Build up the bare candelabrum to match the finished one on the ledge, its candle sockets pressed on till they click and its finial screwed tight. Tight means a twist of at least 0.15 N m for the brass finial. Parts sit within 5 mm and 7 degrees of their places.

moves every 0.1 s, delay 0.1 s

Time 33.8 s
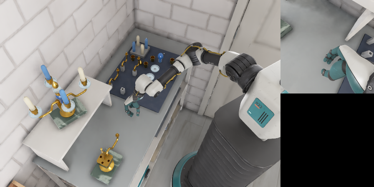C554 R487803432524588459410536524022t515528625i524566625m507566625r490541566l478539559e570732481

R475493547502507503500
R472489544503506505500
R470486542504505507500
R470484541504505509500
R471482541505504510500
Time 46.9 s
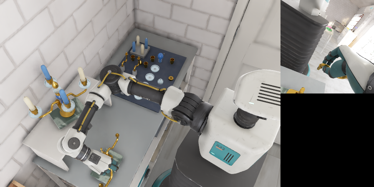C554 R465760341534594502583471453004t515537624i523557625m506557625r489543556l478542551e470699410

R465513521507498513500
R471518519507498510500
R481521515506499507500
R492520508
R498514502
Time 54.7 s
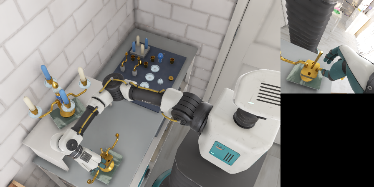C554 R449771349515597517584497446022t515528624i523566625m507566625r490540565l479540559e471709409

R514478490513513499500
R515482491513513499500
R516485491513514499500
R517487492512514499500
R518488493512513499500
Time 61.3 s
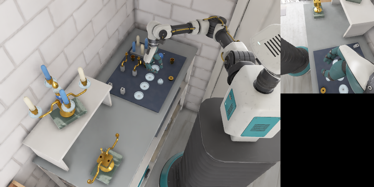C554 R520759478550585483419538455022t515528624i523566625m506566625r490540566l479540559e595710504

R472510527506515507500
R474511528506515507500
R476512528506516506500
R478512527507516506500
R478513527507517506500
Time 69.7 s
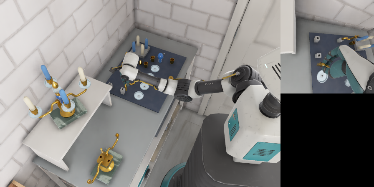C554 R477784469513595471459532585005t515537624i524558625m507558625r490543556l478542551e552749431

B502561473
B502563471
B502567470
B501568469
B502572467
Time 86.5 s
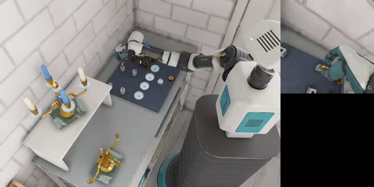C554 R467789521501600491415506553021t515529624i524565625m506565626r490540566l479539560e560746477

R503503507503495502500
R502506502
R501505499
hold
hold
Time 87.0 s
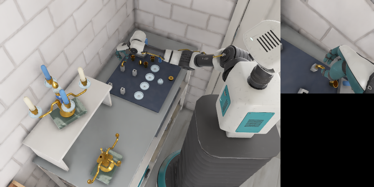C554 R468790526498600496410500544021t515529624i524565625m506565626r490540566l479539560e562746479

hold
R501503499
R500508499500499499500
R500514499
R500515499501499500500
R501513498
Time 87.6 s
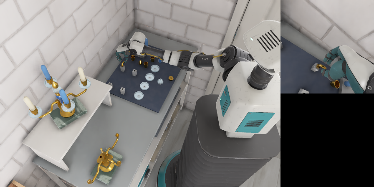C554 R468794526499600496410501543021t515529624i524565625m506565626r490540566l479539560e561746478

R501507498
hold
hold
hold
Rt500505500i500496501m500495500
R502498499
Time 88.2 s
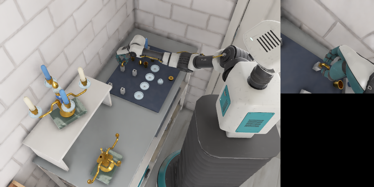C554 R468798526499600497410500543021t515529624i524565625m506565626r490540566l479539560e560747476

Rt500505500i500495500m500494500
Rt500505500i500493500m500494500
R501498499t500504500i500493500m500494500
Rt500505500i500493500m500494500
Rt500504498i499496498m500498498
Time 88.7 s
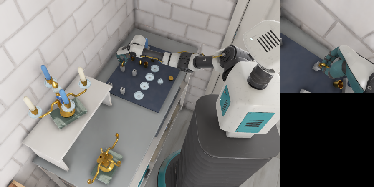C554 R468798526499600497410500543008t515535625i524558626m506558626r490540566l479539560e560747477

Rt501513496i498494497m500495497r500500498l500501498
Rt502520492i497491496m500492495r500500497l501500497
Rt502520492i498490496m500491495
Rt502520492i498488495m499490495r500500497l501500497
Rr500500497
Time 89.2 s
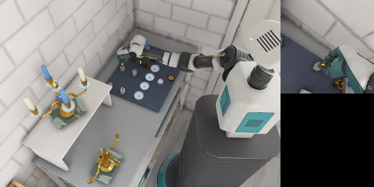C554 R468799526499600497410500543005t516537624i523557626m507557625r490540564l479539557e560747477

Ri498488496l500500498
Rr500500497l500500498
hold
R501497499r500501497l500501498
R501496499
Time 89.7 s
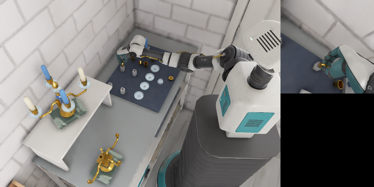C554 R468799526499600497410500543005t515537624i525557626m506557625r490540560l479539554e560747477

R501493499
R501489499r500501498l500501499
R501482498
R502473498
R501465493500499499500r499501499l500501499
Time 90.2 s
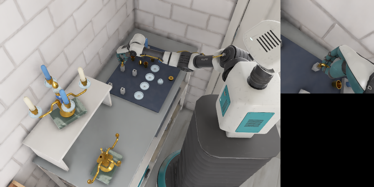C554 R468796526499600497410500543005t515536624i525556626m506557625r490541557l479541552e561747478

R500459485500496499500
R499459475500493499500
R500464465499491498500
R501470458499490497500
R502475454500488497500
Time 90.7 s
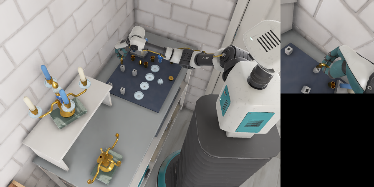C554 R468777516501600497406502535005t515536624i525556626m506557625r490542556l478542551e563745480

R505479453500487498500
R507480453500487498500
R510481454500487497500
R512482453500486498500
R514483454501486498500
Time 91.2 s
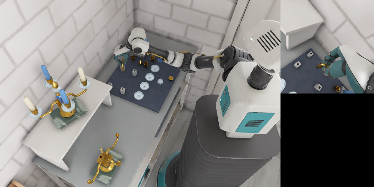C554 R471766493506600498401506514005t515537624i525556626m506557625r490542556l478542551e563749476

R516483455501486498500
R516485460501487499500
R514488468501490499500
R509492480500493499500t504520493i496488495r500501500
R504496491
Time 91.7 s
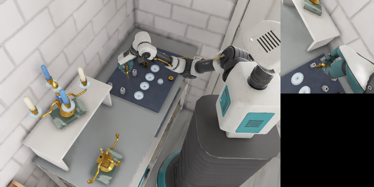C554 R478759473507600503401508491005t515537624i525556626m506557625r490542556l478542551e563754470

R501498497
hold
hold
Rt503520492m500491496
hold
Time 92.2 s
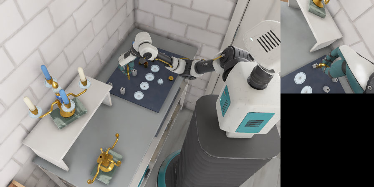C554 R479758470508600502401508488005t516536624i523556626m506556625r490543556l478542551e563754470

R500498498
hold
hold
hold
B499500504
B497502515
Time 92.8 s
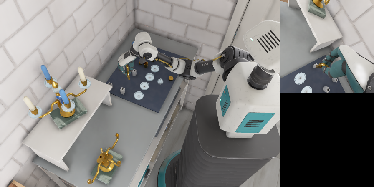C554 R479758470508600502401508488005t516537624i523556626m507556626r490543556l478542551e563754469

R501498499501500500500 B494505531
B491508546
B488509558
B486510566
B486511571
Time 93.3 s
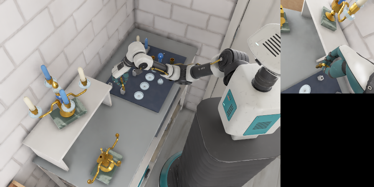C554 R471758447508600504404508473005t516537624i523556626m507556626r490543556l478542551e556754461

B486511571
B487510565
B488509557
B491508544
B494505530
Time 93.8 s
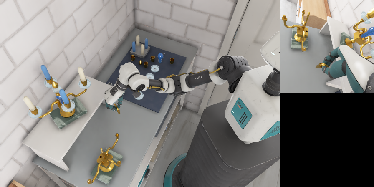C554 R467758411506600506413508451005t516537624i523556626m507556626r490543556l478542551e545754443

B498502513
hold
hold
Rt502520492i499489495
hold
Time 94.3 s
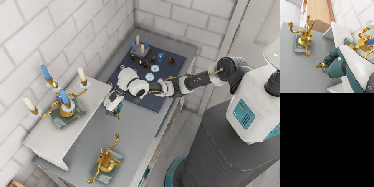C554 R466758405506600506415508448005t516537624i523556626m507556626r490543556l478542551e543754439

hold
R494500493499497500500
R485504486499494500500
R477507477498490500500
R473508469497487501500
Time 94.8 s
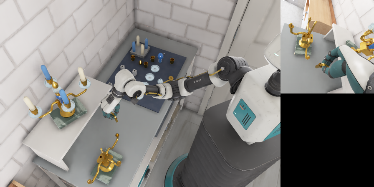C554 R464759403506600505417508445005t515537624i525556625m507557626r490543556l478542551e541754435

R474507463497486502500
R476506459498485502500
R481505457498484502500
R485504455498484503500
R488505453498484504500
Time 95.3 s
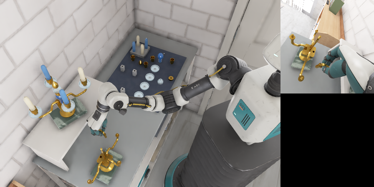C554 R449764381504600502437504423005t515537624i525556625m507557626r490543556l478542551e532749414

R491506454498484504500
R496510463499488503500t503520492i497489496m498490495
R500513474499492502500
R502513487500496502500
R502510496
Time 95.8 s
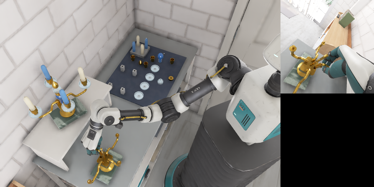C554 R446770362499600500455499411005t515537624i524557626m505557626r490543556l478542551e529743400

R502505500
hold
hold
hold
R501500500500499500500
R500502501
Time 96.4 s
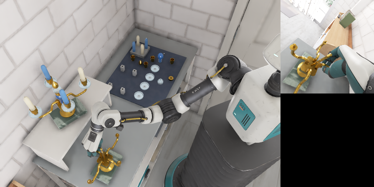C554 R446773362498600500455499410005t515537624i524557626m505557626r490543556l478542551e530744399

R499502502501499499500
R500502501
R501502500
hold
R502500499
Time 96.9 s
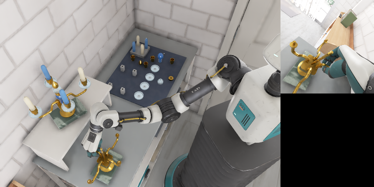C554 R445775362500600501457501410005t515537624i524557626m505557626r490543556l478542551e529743399

hold
R501500499
hold
R501499499
R502499500
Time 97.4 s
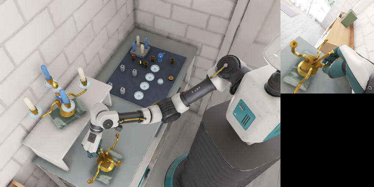C554 R445776362500600501457500410005t515537624i524557626m505557626r490543556l478542551e529743399

R502500500
hold
R501499499
R501499499
R502500499
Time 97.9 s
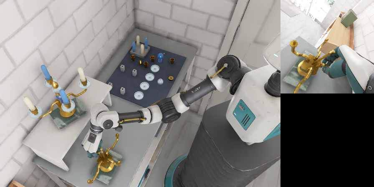C554 R445777362500600501457500410005t515537624i524557626m505557626r490543556l478542551e529743399

hold
hold
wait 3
R502499500499498501500
R502501501498497502500
R502503501498498502500
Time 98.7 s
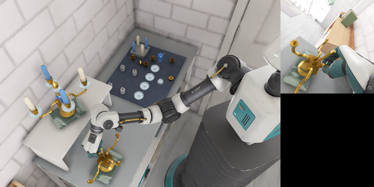C554 R445777362499600500458500409005t515537624i524557626m505557626r490543556l478542551e530744399

R502503500499499501500
R502503500
R502503500
R502504499
R501504499
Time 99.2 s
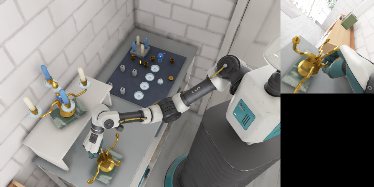C554 R445780363498600498460497409005t516537624i524557626m505557626r490543556l478542551e530745401

R502503500
R502502500
R502502500t502519493i497487495
hold
hold
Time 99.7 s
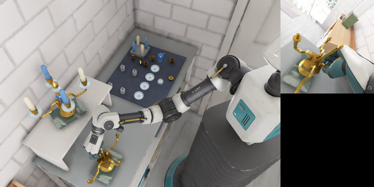C554 R445782363498600498460497409005t516537624i524557626m505557626r490543556l478542551e531746401

Rt502518493i497488495
Rt501509497i499494498m500496498
Rt500499500i500501500m500501500
Rt500498500i500503500m500503500
Rt500496500i500504500m500504500
R501498499t500489500i501512500m500511500r500499502l500499502
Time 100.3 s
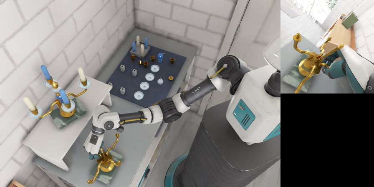C554 R445782363498600498460497409009t515535624i524559626m505559626r490543556l478542551e531746401

Rt500478500i500522499m500521500r500497504l501498503
Rt500480500i499520500m501521500r500498506l501498506
Rr500499504l500500504
Rl500500503
Rr500500502l500500502
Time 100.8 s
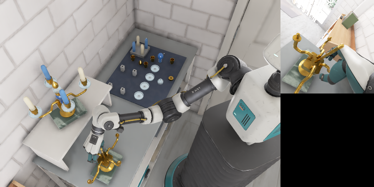C554 R445782363498600498460498409054t515513624i524582626m506582626r490540562l478540556e531745401

Rr500500502
Rr500500502
Rr500500502l500500501
Rr500500502
R502494500
R502487500
R499476502l501499501
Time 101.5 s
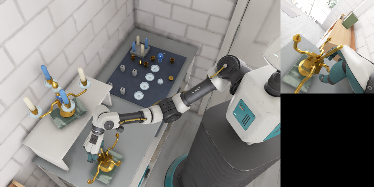C554 R445781363498600498460497409056t515511624i523582626m506583626r490540566l478540559e531745401

R496467505
R496462516
R498461529499501500500
R502466541
R509476548500501499500
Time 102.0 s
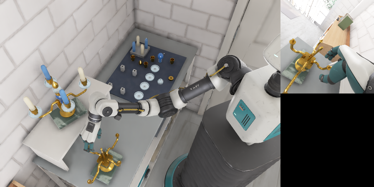C554 R443764372497600498459497409056t515511624i523582626m506583626r490540566l479539560e527742405

R516486549501500499500
R521491546502499499500
R523495539503497499500
R521497529503497499500
R515499517502498499500
